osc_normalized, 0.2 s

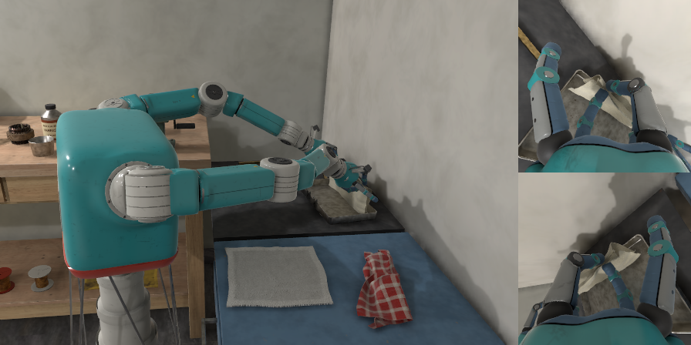R 762 -22 110, 81 11 -57, -58 19 -79, 0, tips 0 -9 121, 75 0 122, 0 4 119, -76 0 121. L 788 186 110, 82 -10 -56, 56 -7 83, 0, tips 0 12 121, 76 0 121, 0 -1 118, -85 0 118. Base. Camera -75 -1090 698, 37 84 -39, 92 -40 3

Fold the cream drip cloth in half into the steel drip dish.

[-0.097, 0.016, -0.091, -0.011, 0.124, 0.001, 1.00, 0.000, 0.000, 0.000, 0.000, 0.000, 0.000, 0.000, 0.000, 0.000, 0.000, 0.000, 0.000, -0.091, 0.013, -0.091, 0.018, 0.121, -0.001, 1.00, 0.000, 0.000, 0.000, 0.000, 0.000, 0.000, 0.000, 0.000, 0.000, 0.000, 0.000, 0.000, 0.000, 0.000, 0.000]
